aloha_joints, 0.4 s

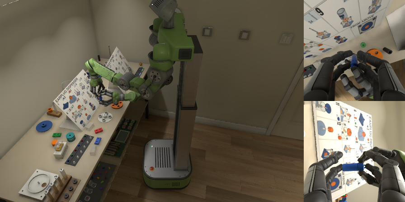R joints -29 -26 17 89 -109 -31 127, 535 -64 135, 99 9 4, -4 -3 100, 55, tips 18 -36 146, 18 35 147, -18 36 146, -18 -36 146. L joints -32 27 50 25 45 -128 127, 554 -92 159, 0 1 -100, -64 -77 -1, 10, tips 18 14 145, 18 -12 146, -18 -16 147, -18 17 147. Torso joints 749. Base. Camera 116 1186 1150, 1 -77 -64, -100 -1 -1
[-0.553, 0.468, 0.875, 0.437, 0.789, -2.230, 2.219, 0.08, 0.018, 0.014, 0.145, 0.018, -0.012, 0.146, -0.018, -0.016, 0.147, -0.018, 0.017, 0.147, -0.499, -0.447, 0.296, 1.551, -1.902, -0.533, 2.220, 0.43, 0.018, -0.036, 0.146, 0.018, 0.035, 0.147, -0.018, 0.036, 0.146, -0.018, -0.036, 0.146, 0.749, 0.000, 0.000, 0.000]

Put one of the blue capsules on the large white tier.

[-0.553, 0.469, 0.874, 0.437, 0.789, -2.229, 2.218, 0.11, 0.018, 0.016, 0.146, 0.018, -0.016, 0.147, -0.018, -0.015, 0.148, -0.018, 0.014, 0.147, -0.500, -0.447, 0.297, 1.551, -1.902, -0.533, 2.220, 0.57, 0.018, -0.046, 0.146, 0.018, 0.046, 0.147, -0.018, 0.014, 0.141, -0.018, -0.014, 0.141, 0.749, 0.000, 0.000, 0.000]
